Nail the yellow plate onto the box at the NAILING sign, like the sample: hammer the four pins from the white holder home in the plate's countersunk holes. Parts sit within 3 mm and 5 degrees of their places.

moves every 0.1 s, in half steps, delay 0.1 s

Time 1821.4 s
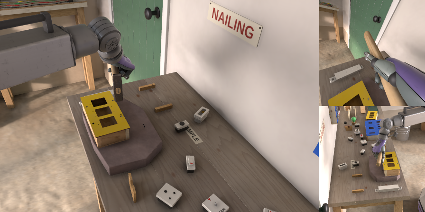C538 R464615425471596503552513584000t575588580i522535572m505532575r489532570l473527548e449564380

R499488497
hold
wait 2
R500484493492496497500
R499472490486494496500
R499466490484492495500
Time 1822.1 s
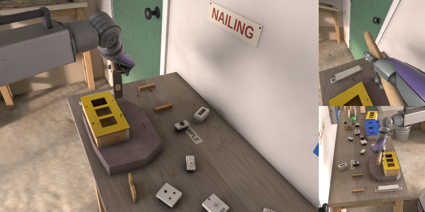C538 R464613425471596501551514585000t575588580i522535572m505532575r489532570l474527548e449561381

R498468492484492495500
R498478492
R499512494494498498500
R501632498
R501716498r500500496
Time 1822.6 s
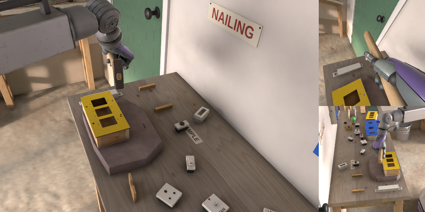C538 R464609423474596492548520586000t575588580i522535572m505532574r489532570l474527548e449556383

R499568497i500500496m500500495
R499346497
R496300495r500500496
R496426495
R501618498i500500496m500500495
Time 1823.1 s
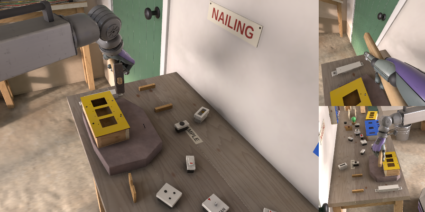C538 R465609423475596492548520586000t575588580i522535571m506532573r489531568l474527548e449557384

R503716499
R499570497r500500496
R499346497
R497298493
R497422493
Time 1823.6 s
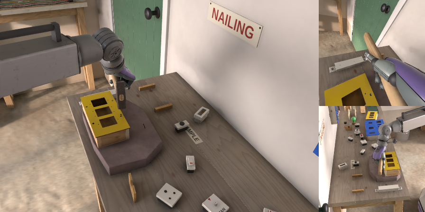C538 R465620423474596491548520586000t575588580i522535572m506532573r489531568l474527548e450565384

R500620500i500500496
R502718501
R499572497m500500495
R501348496
R497298493
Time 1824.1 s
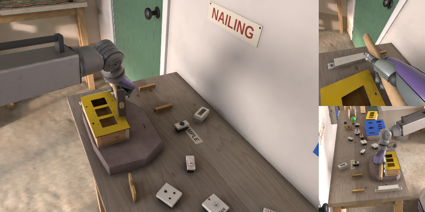C538 R465633423473596491547521585000t575588580i522535571m506532573r489531567l474527548e450576384

R496400495
R498484499
hold
hold
hold
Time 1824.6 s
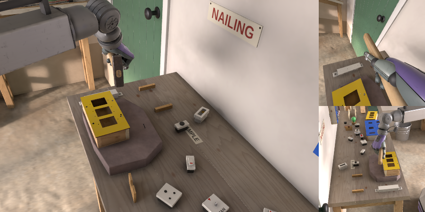C538 R464608423474596491548520586000t575588580i522535571m506531572r488531567l474527548e449555384

R499494497
hold
hold
Rt490510495i499499498r500499498l500500499
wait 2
Ri500499497
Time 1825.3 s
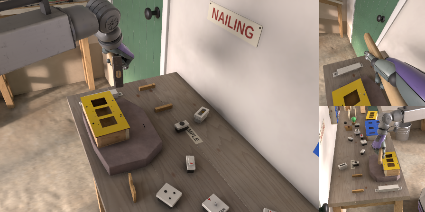C538 R464608423474596491548520586000t576589578i522535572m506531573r489530567l474526548e449555384

hold
hold
Rt489508499
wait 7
Rt488507502i499501502m499501502r501501502l500500504
Ri500501501m499501501r500501501l500500503
Ri500501500
Rr500501499l500501502
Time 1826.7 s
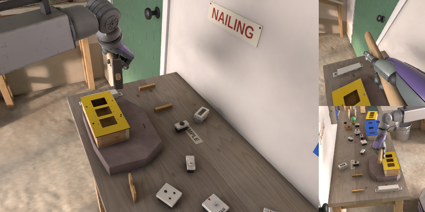C538 R464608423474596491548520586000t577587580i522536574m505533576r489532571l474526550e449555384

Rm500501498
hold
Ri500499496m500499495r500499496l500500498
Rl500500497
hold
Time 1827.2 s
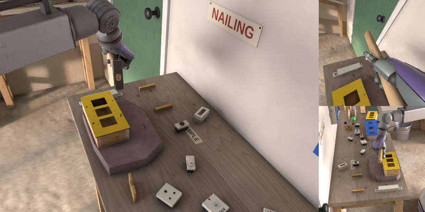C538 R464608423474596491548520586000t577587580i522536574m505533576r489532570l474527551e449555384

R499494497500500500500i500500496m500500495r500500496
R500496500503500499500l500500498
R501496503504498501500
R499498504507498500500i500500496
Rl500500498
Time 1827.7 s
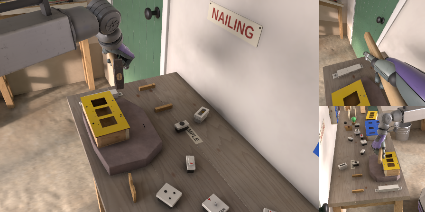C538 R465608424474596494547518586000t577587581i522536573m505533574r489532569l474527548e450556383

hold
R499570497500500500500
R501702498l500501498
R499668497i500500496m500500495r500500496
R499446497
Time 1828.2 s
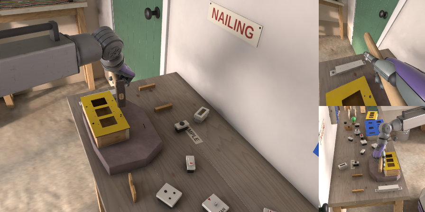C538 R464632424473596496546517587000t577587581i522536572m505533574r489532569l474526547e450570383

R499296494i500500496m500500495
R497342493
R498522496r500500496
R502702501
R501666498
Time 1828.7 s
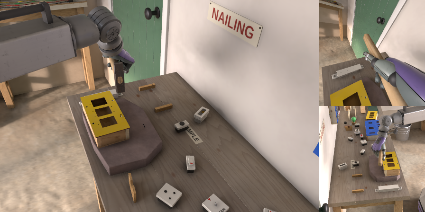C538 R464617424473596497547516587000t577587581i522536572m505533573r489531567l474526546e450560382

R499442497
R499294494r500500496
R496346492
R498524496
R502702501
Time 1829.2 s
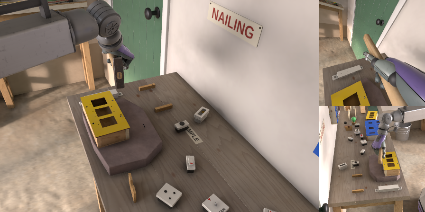C538 R464608424474596497547516587000t577587581i522536571m505533572r489531567l474526546e450557382

R501666498
R499444497
R499296494
R496342492
R498454496
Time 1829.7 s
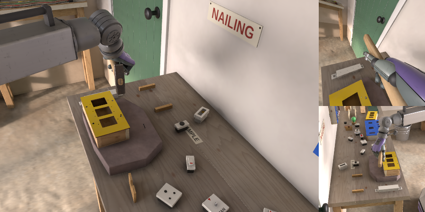C538 R464610424474596497547515587000t577587581i522536571m505533572r489531566l474526546e450561382

hold
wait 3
R499494497
hold
hold
R497494498501500498500
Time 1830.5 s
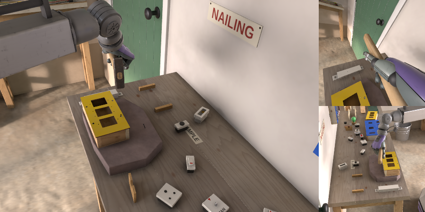C538 R464608424473596497547516587000t577587581i522536571m505533572r489531567l474526546e450557382

R497494498506500499500
hold
R499518497
R501634498
R501720498
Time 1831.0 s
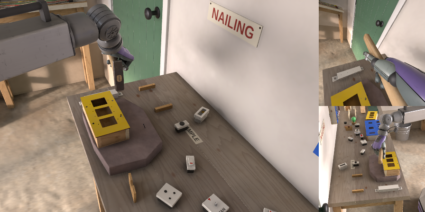C538 R464611425473596500547513588000t577587581i522536571m505533572r489531567l474526546e449558381

R499570497
R499344497r500500496
R497294493m500500494r500500496
R497420493
R501622498
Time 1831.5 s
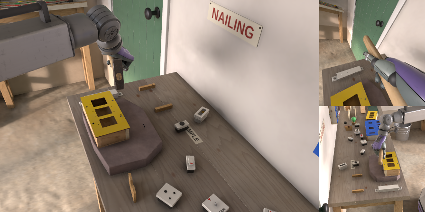C538 R464608424474596500547513587000t577587581i522536572m505533571r489530565l474526546e449559381

R502722501m500500495
R499570497r500500496
R501342496
R497294493
R497420493
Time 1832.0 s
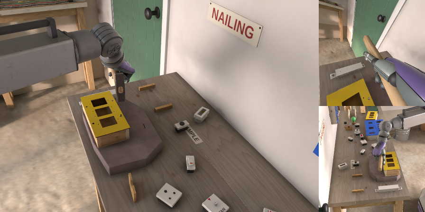C538 R464613425473596500547513588000t577587581i522536572m505532571r489530565l474526546e450567381

R500622500m500500495
R503722499
R499568497r500500496
R501344496
R497296493
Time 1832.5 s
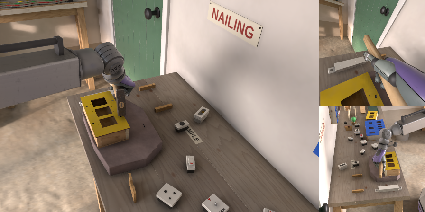C538 R464627425473596500546513588000t577587581i522536572m505532571r489529565l474526546e450578381

R496402495
hold
hold
hold
hold
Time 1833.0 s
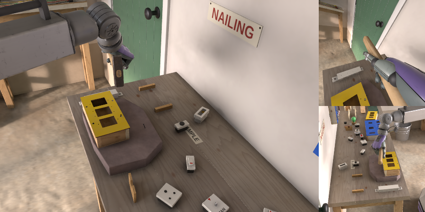C538 R464608425473596500547513587000t577587581i522536571m505532571r489529564l474526546e449557381

hold
R498496499502500501500
R500496500506500502500
R501496503509500501500
R501496503507502500500
hold
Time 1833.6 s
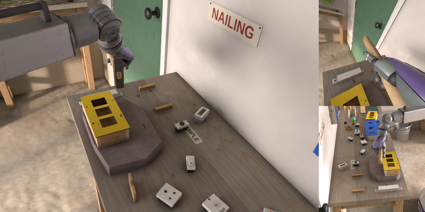C538 R464608425472596504546510588000t577587581i522536571m505532571r489529564l474526546e450558380

R498518499501500498500
R501634498
R499720497
R499572497
R499342497
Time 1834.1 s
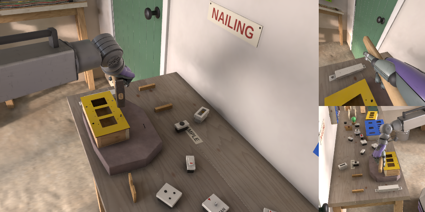C538 R464631426472596506547508588000t577587581i522536571m505532571r489529564l474526546e450579379

R497296493m500500494r500500496
R497422493
R500622500
R502720501
R499570497r500500496
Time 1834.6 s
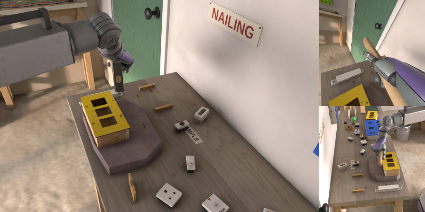C538 R464617426473596507547507588000t577587581i522536571m505532569r489528562l474526546e450567379

R501346496
R497298493
R497424493
R500622500
R503720499
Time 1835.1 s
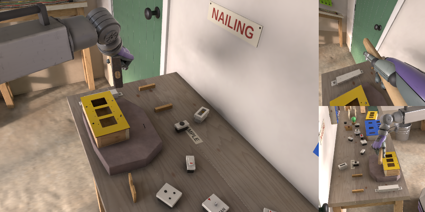C538 R464609426473596507547507588000t577587581i522536571m505532569r489528561l474526546e449560379

R499570497r500501496
R501346496
R497296493
R496398495
hold
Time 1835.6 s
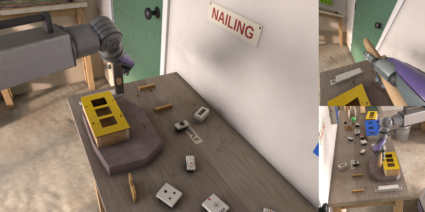C538 R464610426473596507547507588000t577587581i522536571m505532569r488528560l474526546e450561379

hold
hold
hold
hold
R499494497502498501500
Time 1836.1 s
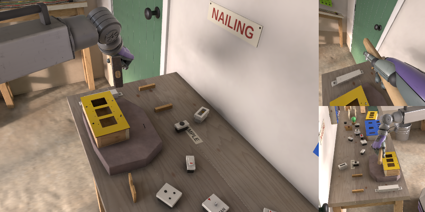C538 R464608426472596507547507588000t577587580i522536571m505532569r488528561l474526546e450559379

R498494499506498502500
R497494501509496501500
R496494502511496502500
hold
R499518497
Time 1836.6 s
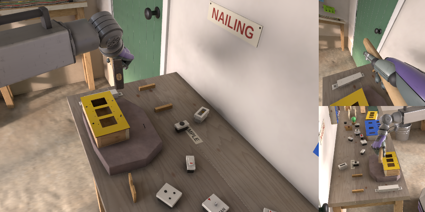C538 R463608427470594513544502590000t577587580i522536571m505532569r488528561l474526546e450561377

R501634498
R499720497
R499568497
R501346496
R497298493m500500494r500500496
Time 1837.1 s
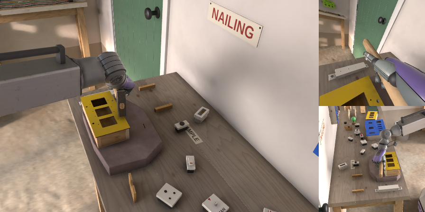C538 R464627428469594513544502590000t577587581i522536572m505532570r488528561l474526546e451582377

R497422493
R500620500
R503718499
R499572497
R501344496
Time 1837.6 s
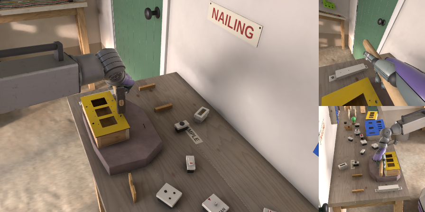C538 R464635427469594513544502590000t577587581i522536572m505531568r488527559l474526546e451580377

R497300493r501501495
R497424493
R500622500
R502722501
R499570497
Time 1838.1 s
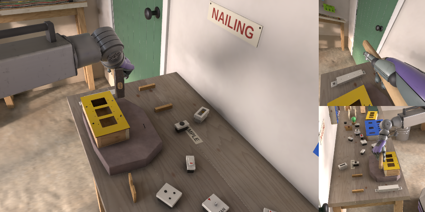C538 R463624427470594513544502590000t577587581i522536572m505531569r489527559l474526546e451568377

R501342496
R497298493
R497404493
hold
hold
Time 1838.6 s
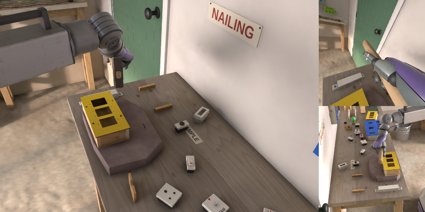C538 R463607427470595513544502590000t577587581i522536572m505531569r489527559l474526546e450561377

R499496497
hold
hold
R499504497
R499516497
R501536498501500498500
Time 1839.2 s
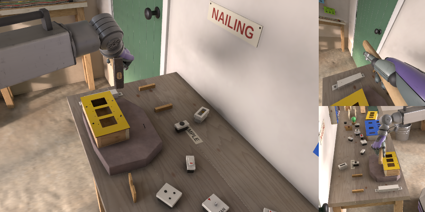C538 R463609427470594513544502590000t577587581i522536572m505531569r489527559l474526546e451561377

R501550498502502497500
R503560499505502496500
R501560498505502496500
R501546498
R499526497
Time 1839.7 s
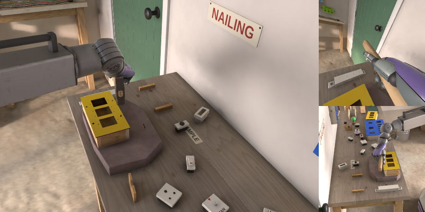C538 R464623428471594518545497589000t577587581i522536572m505531569r489527559l474526546e450574376

R499508497
R499500497
hold
hold
Ri499498497m500501508r500501509l504500508
Rm500502510
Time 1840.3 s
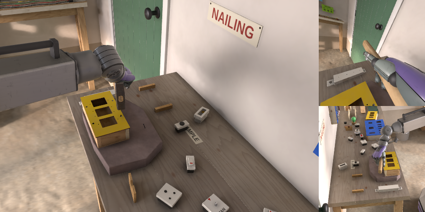C538 R464626428472594518546497589000t577587581i522536572m505531569r489527559l474526546e450578376

Rm501503510r500501509l504500508
Rt490506500m501502508r500502510l503501508
Ri500498493m500499504r501502509l502501508
Rt491505501m500497501l501501508
Ri500498492m499497498r501498503l499502508
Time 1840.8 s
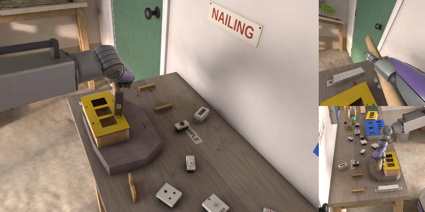C538 R464626428472594518546497589000t574590580i522536576m506534582r489529575l480527559e450577376

hold
hold
hold
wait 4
R499484497
R501474496
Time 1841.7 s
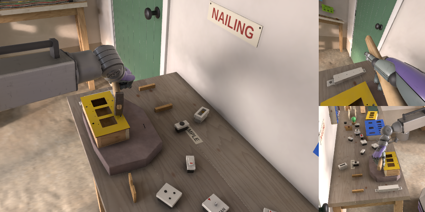C538 R464626428472594518546497589000t574589581i522536576m505531580r490527578l479529567e450577376

R502472497491504506500
R505478496485508516500
R507488500479510525500
R508496498477510528500
R508500498474510528500
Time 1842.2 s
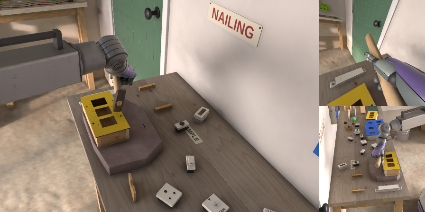C538 R465622428463592513549508587000t574588581i522536576m505531580r490527578l479529567e454573379

R509500497474510528500
R509498497473512530500
R508498496473512530500
R503496495474512528500
R502496494476510530500
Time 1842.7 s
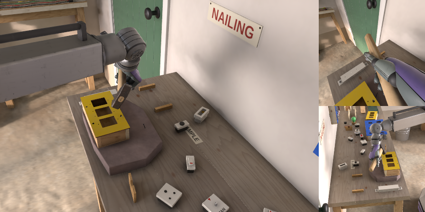C538 R466622427441580499551538577000t574588582i522536576m505531580r490527578l479529567e465571387

R502496494475510531500
R504496493474510528500
R503496495477510523500
R501496496483508518500
R499496497491504511500
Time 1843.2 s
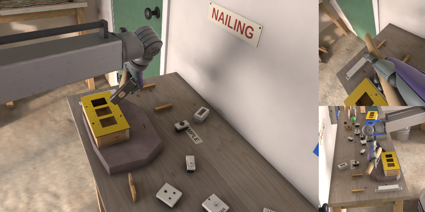C538 R466622426422562492545564563000t574588582i522536576m505531580r490527578l479529567e475572393

hold
hold
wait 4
Rm501502507r501503508l500500503
Rr501504509l500500504
Rm501502507r501504508l500500504
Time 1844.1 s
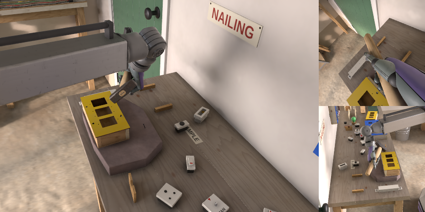C538 R466621426419558491542568560000t574588582i522536576m505531581r490528579l479529567e477573394

Rm500501505r500503506l500500504
Rm500500505r500501505l500500504
Rm500500504r500501504l500500504
Rm500500504r500501504l500500504
hold
hold
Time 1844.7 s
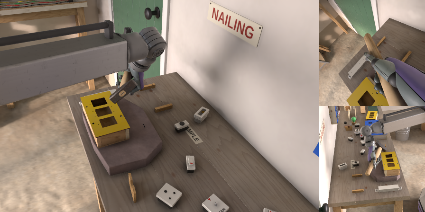C538 R466621426419558491542568560000t575588582i522536576m506533593r491533592l479529576e477573394

Rm500501505r500501504l499500503
Rl499501504
Rm500501505r500501504
Rm500501504r499501504l500501503
Rm500502504r499501504l500501503
Rr500502504
Rr500502504l499500503
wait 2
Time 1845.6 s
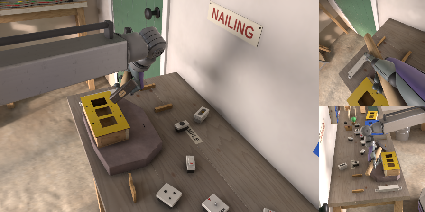C538 R466621426419558491542568560000t575588582i522536576m506535602r490536603l477530584e477573394

Rt511489498r500502503l500501503
Rt503496496l500501503
Rt503497495i500498493l500501503
R499496497t502496494l499501503
Rt503496493l499501503
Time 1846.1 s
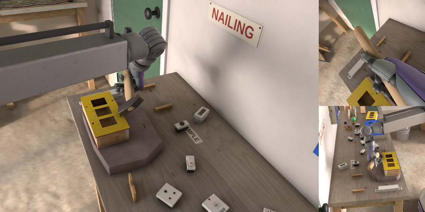C538 R466621426419558491542568560000t582579580i522535574m506535602r490538606l477532589e477573394

Rt504495493
Rt507492494l500501503
hold
hold
Rt516485497l499502503
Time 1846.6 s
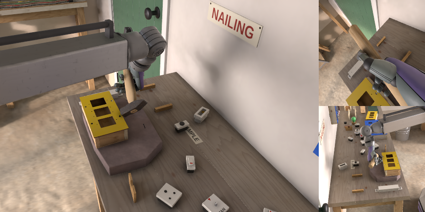C538 R466621426419558491542568560000t589568574i521533572m506535602r490538606l475535594e477573394

Rt518481497l498503503
Rt517478497l498503503
Rt505493499l499501502
Rt497505501l500498500
Rt494511501l502495497
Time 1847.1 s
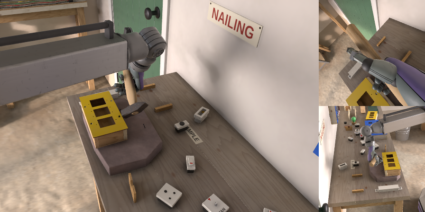C538 R466621426419558491542568560000t607548570i521533572m506535602r490538606l473540600e477573394

hold
hold
R501484498
R503472499
R506462499
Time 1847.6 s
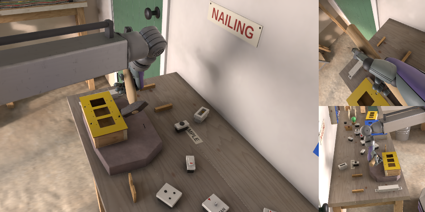C538 R466620426419558491542568560000t602558571i521533572m506535602r490538606l474538598e477573394

R507458500
R507458500
R506464502
R503478499
hold
